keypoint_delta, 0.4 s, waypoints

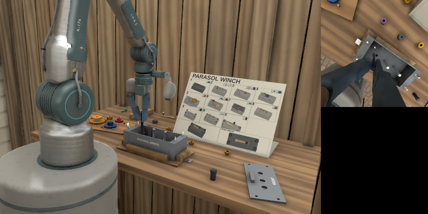R -56 339 1049, 0 100 2, 97 0 -24, 9. Base. Camera 465, 1 27 96, 100 -4 0

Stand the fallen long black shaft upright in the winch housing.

R512500482509499496494499508 B500500500
